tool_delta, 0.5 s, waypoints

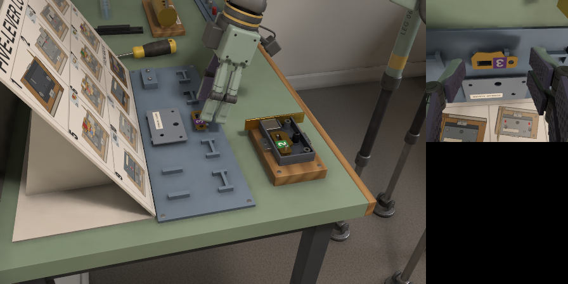R 4 416 621, -31 94 -16, 25 -8 -96, 66. Camera 467, 2 63 77, 100 -3 0

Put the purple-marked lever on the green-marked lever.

R496498521510538500500
